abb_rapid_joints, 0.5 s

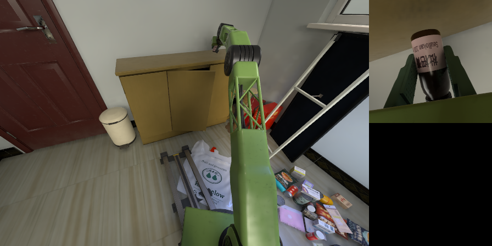R joints -4 52 36 8 34 -9, 1290 113 866, 83 14 -54, -17 99 1, 40. Torso joints 168. Base. Head 8 42. Camera 23 206 1096, 73 10 -67, 14 -99 0
MoveAbsJ [-4.3,52.2,36.1,8.3,34.5,-9.4], vmax, fine, tool0;
g_MoveTo 40.4;
Set_torso [168.2];
Set_base [0.0,0.0,0.0];
Set_head [8.0,42.1];

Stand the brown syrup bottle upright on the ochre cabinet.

MoveAbsJ [-4.4,55.2,30.8,7.6,36.4,-8.7], vmax, fine, tool0;
g_MoveTo 28.0;
Set_base [-0.1,0.0,0.0];
